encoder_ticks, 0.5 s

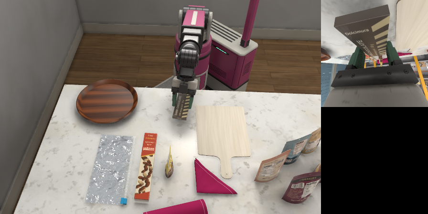R joints -40 109 64 81 -2 -81 4, 503 472 61, 37 27 -89, -59 81 0, 55. Camera 1140 1069 986, -44 -51 -74, -75 66 -1
1588,3283,64,81,2025,1126,2095,55

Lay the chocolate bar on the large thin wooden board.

1495,3262,97,113,2024,1149,2097,40
